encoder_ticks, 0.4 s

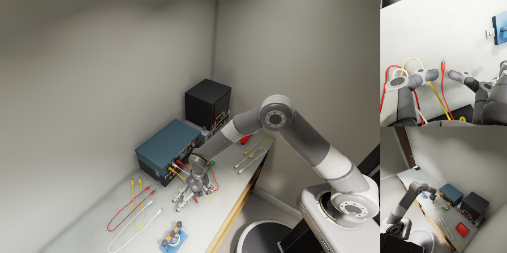R joints 46 50 14 98 -15 41 -60, 537 -286 49, 6 14 -99, 96 28 9, 20, tips 0 -23 158, 30 124 157, 0 21 160, -30 119 162. Torso joints 822. Base. Camera 671 211 1017, -15 -73 -67, -98 20 -1
2572,2616,2209,3166,1881,2509,1362,20,0,-23,158,30,124,157,0,21,160,-30,119,162,822,0,0,2048

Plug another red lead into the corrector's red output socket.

2563,2656,2203,3150,1884,2480,1373,20,0,-22,158,30,124,157,0,21,160,-30,124,157,822,0,0,2048
